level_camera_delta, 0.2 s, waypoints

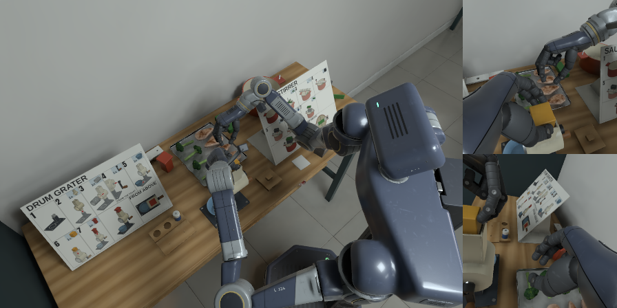R -33 947 745, -11 91 -41, -96 -20 -21, 20, tips 15 30 124, 23 64 126, 6 64 125, -10 40 66, -22 39 59. L -10 897 618, 45 81 37, 64 -1 -77, 33, tips 15 -22 124, 24 -69 125, 6 -70 125, -10 -43 55, -22 -42 51. Base. Camera 1173, -1 81 59, 100 1 0

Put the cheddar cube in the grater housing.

R500500500500500500501t500501500r500500500l501500500 L500500500500500500504t501502500i500497500m500497500r500501500l501500501 B500500500
